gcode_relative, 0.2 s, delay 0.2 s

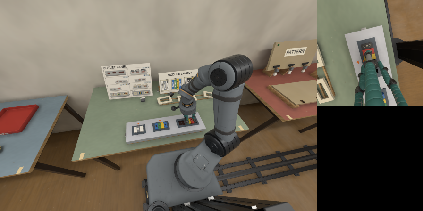R 380 -130 95, 1 -26 -97, -87 -48 12, 52. Base. Camera 15 156 761, 62 -11 -78, -17 -99 0

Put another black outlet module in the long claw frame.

G91 G1 X0.8 Y0.1 Z-0.9 A-2.6 B0.0 C0.2 S46.8
